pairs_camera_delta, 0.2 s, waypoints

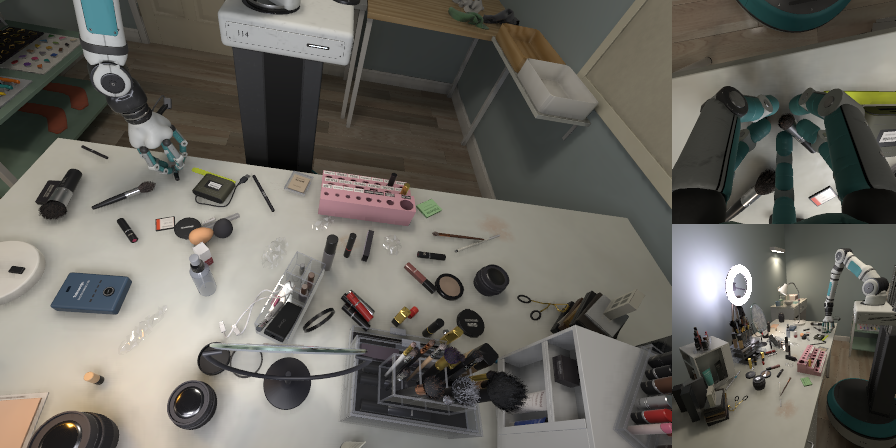R -446 -167 841, 6 55 83, 40 75 -53, 28, tips 0 -22 146, 20 -6 146, 12 18 146, -13 19 146, -21 -7 146. Base. Camera 661, 14 -59 -80

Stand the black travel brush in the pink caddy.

position x=+0 y=-1 z=-1 rotation rx=-0.1 ry=+0.1 rz=+0.1 grip=-3 thumb thumb_x=+0 thumb_y=+0 thumb_z=+0 index index_x=+0 index_y=+0 index_z=-1 middle middle_x=-5 middle_y=+0 middle_z=-2 ring ring_x=+6 ring_y=+0 ring_z=-2 little little_x=+0 little_y=+0 little_z=+0 | base forward=+0 left=+0 turn_left=+0.0
